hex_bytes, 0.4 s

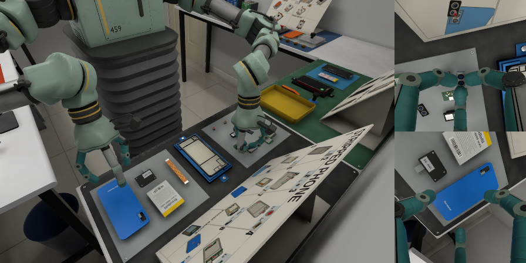R -201 427 291, 18 95 -27, -33 -20 -92, 79, tips 0 -48 146, 41 24 146, -41 24 146. L 159 484 426, 10 98 -20, -55 -11 -83, 12, tips 0 16 133, 11 -7 133, -12 -6 133. Base. Camera 517, 1 70 72, 100 -1 0

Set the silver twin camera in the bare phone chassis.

7FC80C8078008008006FD800800800800800800800800800600ABD812968627623FFF800800800800800800800800800800800800
